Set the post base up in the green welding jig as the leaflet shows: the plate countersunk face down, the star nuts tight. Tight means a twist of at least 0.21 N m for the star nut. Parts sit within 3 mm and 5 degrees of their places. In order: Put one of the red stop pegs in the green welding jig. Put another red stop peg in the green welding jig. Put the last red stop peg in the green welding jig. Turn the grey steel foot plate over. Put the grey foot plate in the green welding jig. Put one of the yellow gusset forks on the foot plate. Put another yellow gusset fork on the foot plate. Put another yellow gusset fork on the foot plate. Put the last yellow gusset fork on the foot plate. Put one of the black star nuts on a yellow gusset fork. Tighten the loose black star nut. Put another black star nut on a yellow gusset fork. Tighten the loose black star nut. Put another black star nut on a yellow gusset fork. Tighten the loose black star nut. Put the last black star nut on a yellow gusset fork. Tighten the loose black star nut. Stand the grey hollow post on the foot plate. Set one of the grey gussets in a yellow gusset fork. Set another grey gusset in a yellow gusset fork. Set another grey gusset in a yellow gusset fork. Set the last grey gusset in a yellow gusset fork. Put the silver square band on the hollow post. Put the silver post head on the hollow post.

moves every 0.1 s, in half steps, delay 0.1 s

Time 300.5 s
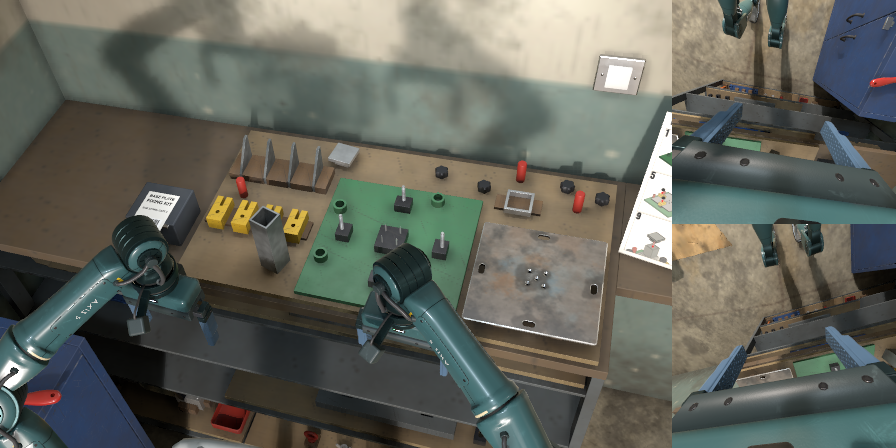C549 R502756395501600500406501535110e539735339 L414750409500600499406500534110e359728371

hold
R500498500 L500498500
R500490500e500490500 L500490500e500490500
R500480500e500478500 L500480500e500478500
R500470500e502468499 L500470500e500468500
R500462500e500462500 L500462500e500462500
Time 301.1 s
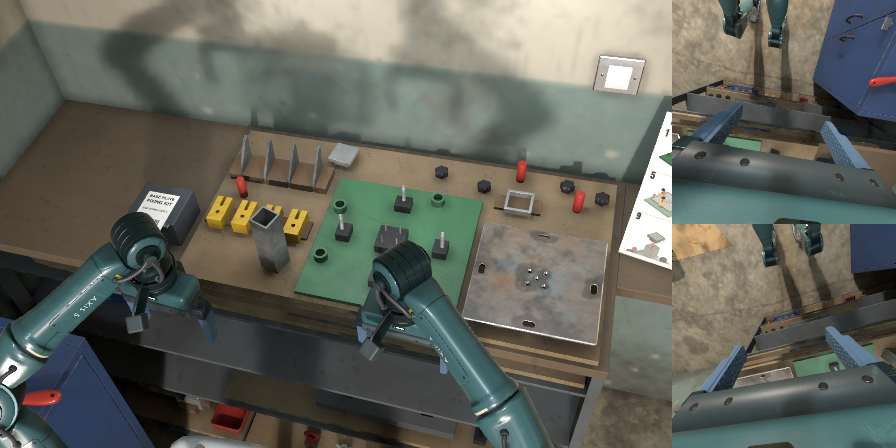C549 R502754395501600500406501535110e539733339 L414748409500600499406500534110e359726371

R500452500e498458501 L500454500e503458500
R500446500e494456502 L500446500e506456501
R500452500e496456501 L500452500e504456499
R500458500e500458500 L500458500e500458500
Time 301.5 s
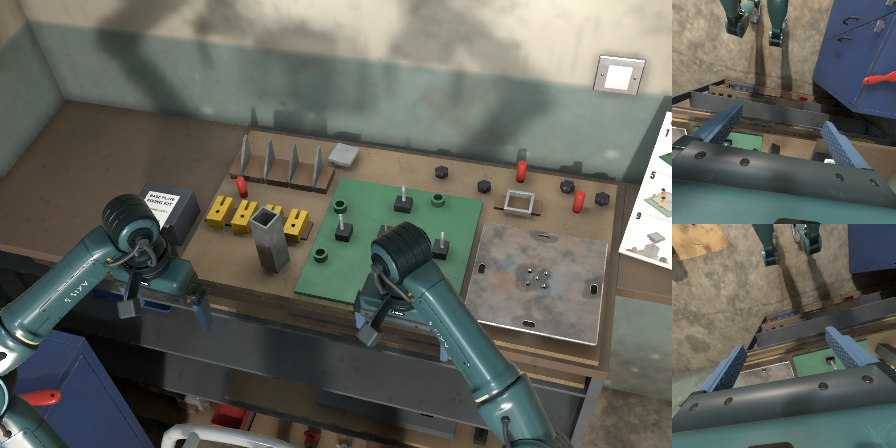C549 R502744395501600500406501535110e538724339 L414738409500600499406500534110e360717371

R500462500e502458499 L500460500e498458501
R500460500e502458499 L500458500e500458500
R500458500e500458500 L500458500e500458500
R500456500e498458501 L500456500e500458500
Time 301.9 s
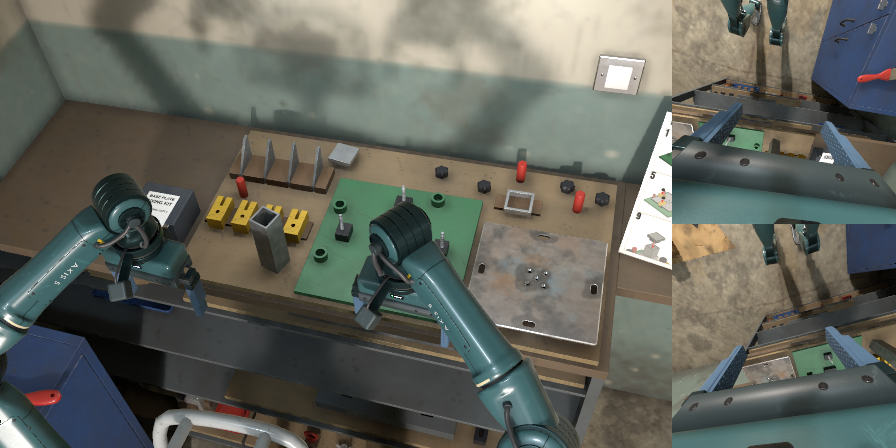C549 R502735395501600500406501535110e538715339 L414729409500600499406500534110e360708371

R500458500e500458500 L500460500e500458500
R500458500e500458500 L500460500e500458500
R500460500e502460499 L500460500e499458498
R500458500e500458500 L500458500e500458500
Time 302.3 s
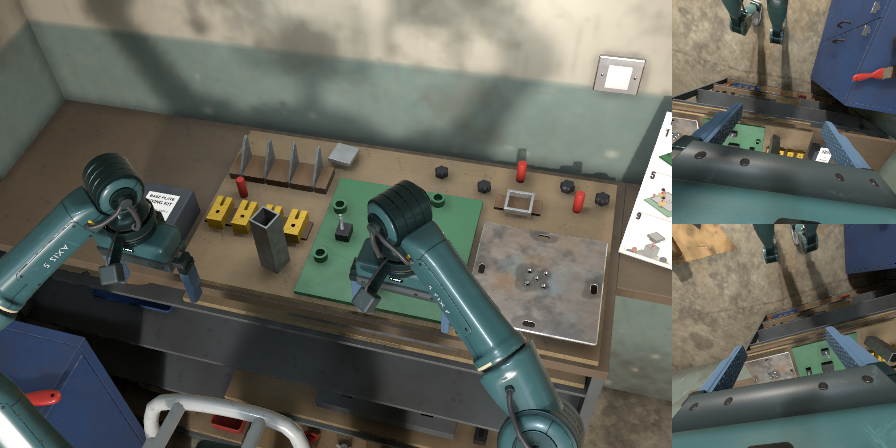C549 R502725395501600500406501535110e538706339 L414720409500600499406500534110e360699371

R500458500e500458500 L500458500e500458500
R500458500e500458500 L500456500e500458500
R500458500e500458500 L500458500e500458500
R500460500e500458500 L500460500e500458500
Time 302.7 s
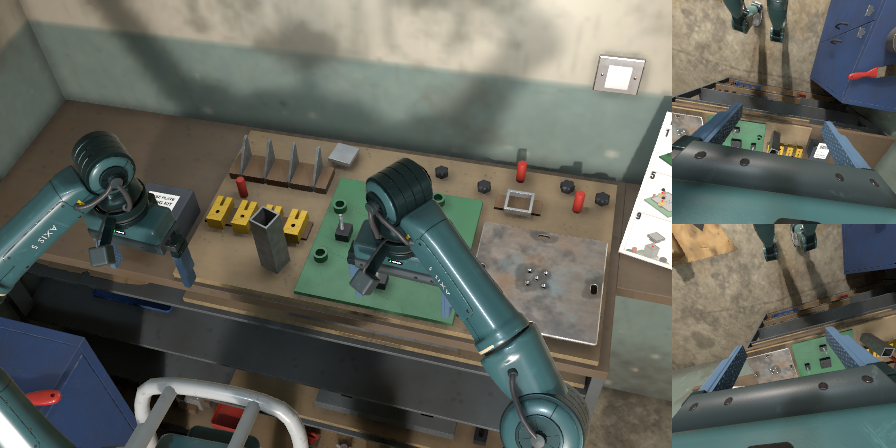C549 R502716395501600500406501535110e538697339 L414710409500600499406500534110e360690371

R500460500e500458500 L500460500e500458500
R500460500e500460500 L500460500e500458500
R500460500e502460499 L500460500e498460501
R500460500e502460499 L500460500e498460501
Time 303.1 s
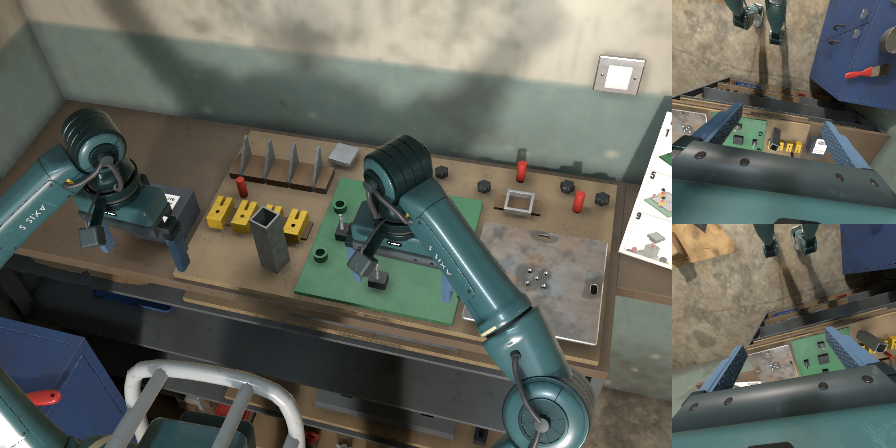C549 R502708395501600499406501535110e538688339 L414703409500600499406500534110e360681370

R500460500e503460500 L500462500e498458501
R500466500e504460499 L500466500e496460501
R500476500e506466498 L500474500e494466499
R500486500e504480499 L500486500e497480500
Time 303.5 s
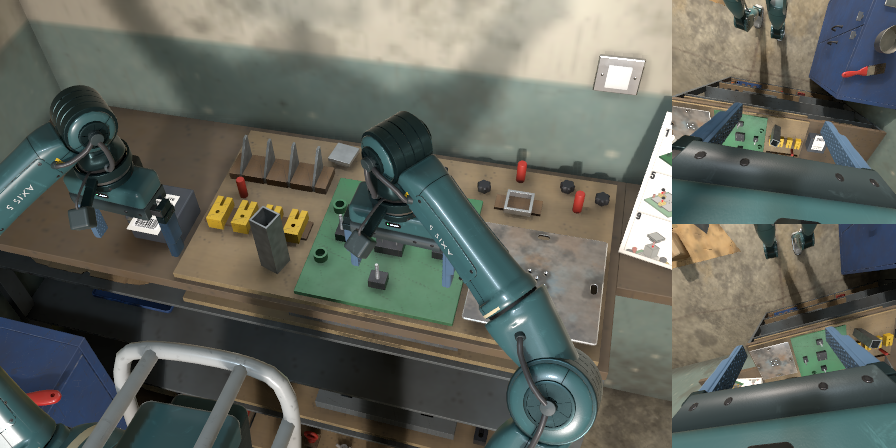C549 R502700395501600500406501535110e538679339 L414694409500600499406500534110e359672371

L500494500
hold
hold
hold
B501500500
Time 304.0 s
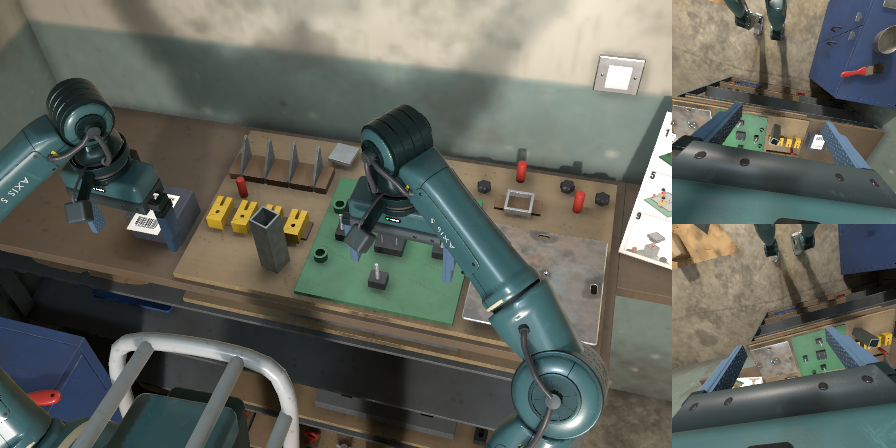C549 R502697395501600500406501535110e539676339 L414692409500600499406500534110e359669371

R500498500 B508500501
B519501502
B531502503
B542503503
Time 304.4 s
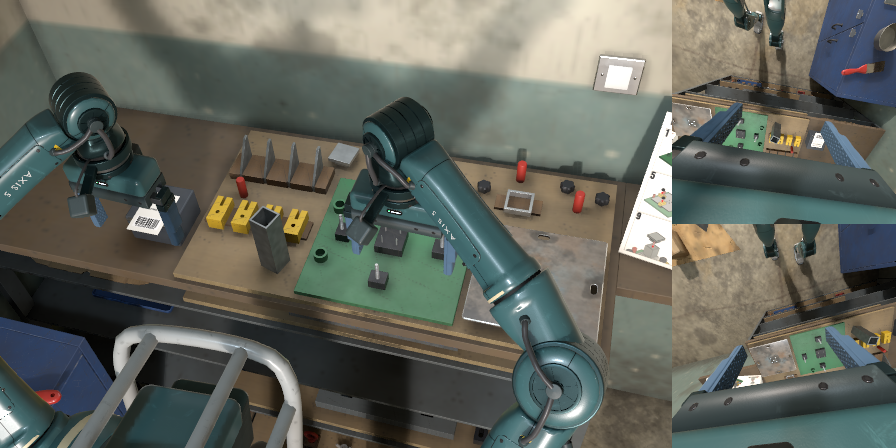C549 R503697397501600500406501535110e540676342 L415691411500600500406500534110e360669374

B551503504
B557504505
B562504506
B565504506
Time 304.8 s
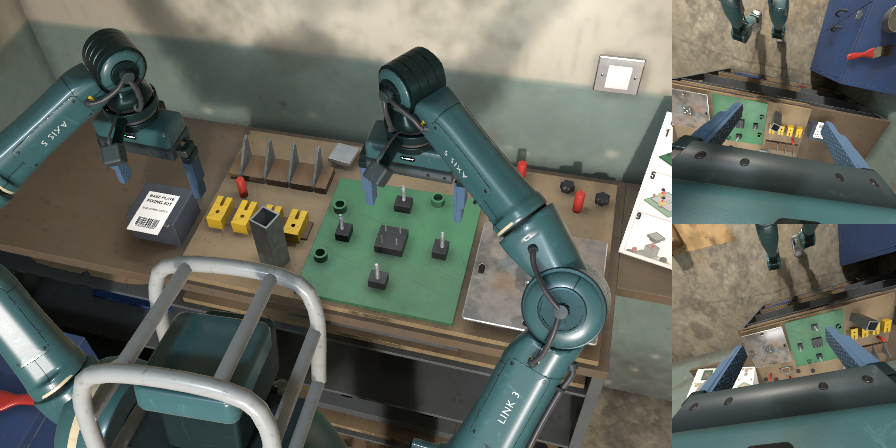C549 R509697422501600500406501534110e545676363 L420691435500600499405500532110e365669393

B566504506
B564504506
B559504506
B553503505
